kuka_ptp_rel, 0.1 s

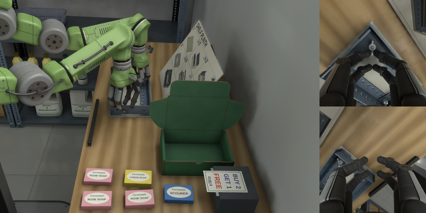R joints -40 3 58 46 123 136 -59, 459 90 89, 5 -9 -99, -69 -72 3, 19, tips 18 -18 147, 18 17 147, -18 17 147, -18 -17 146. L joints 17 -11 65 45 139 120 -100, 504 326 34, 2 1 -100, 74 -67 1, 4, tips 19 8 147, 18 -11 146, -18 -8 145, -18 7 146. Torso joints 822. Base. Camera 503 -823 791, 7 79 -61, 100 -4 6

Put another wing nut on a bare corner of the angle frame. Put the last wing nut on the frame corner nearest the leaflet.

R: GRIP(19.0)
L: PTP_REL {A1 0.00, A2 -0.27, A3 0.74, A4 0.05, A5 -0.46, A6 0.79, A7 -0.46}
L: GRIP(22.5)
L: SET_thumb({thumb_x 0.0, thumb_y 1.7, thumb_z -0.3})
L: SET_index({index_x 0.0, index_y -2.2, index_z -0.2})
L: SET_middle({middle_x 0.0, middle_y -2.1, middle_z 0.2})
L: SET_ring({ring_x 0.0, ring_y 2.6, ring_z 0.2})
